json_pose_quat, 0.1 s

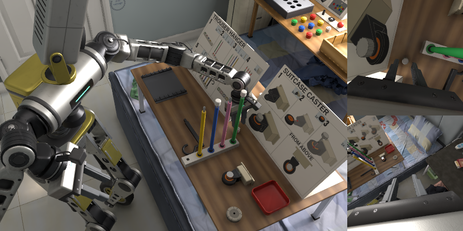R 376 -278 760, 57 30 -77, 48 -88 1, 38. L 545 380 350, 15 -12 -98, -61 -79 0, 34. Base. Camera 681 -559 1455, -27 59 -76, 91 42 0
{"right": {"position": [0.376, -0.278, 0.760], "rotation": [0.081, -0.911, -0.233, -0.331], "gripper": 0.038}, "left": {"position": [0.545, 0.380, 0.350], "rotation": [0.031, 0.943, -0.320, 0.091], "gripper": 0.034}, "base": [0.000, 0.000, 0.000]}

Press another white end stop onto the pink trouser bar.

{"left": {"position": [0.545, 0.378, 0.333]}}
